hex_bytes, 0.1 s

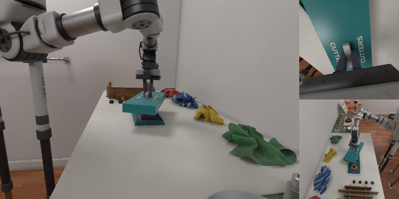R -3 148 809, 0 100 -1, 98 0 -19, 15. Base. Camera 272, 1 21 98, 100 -4 0

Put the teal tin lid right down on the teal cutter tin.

8CB7C6824802808720EC9800800800
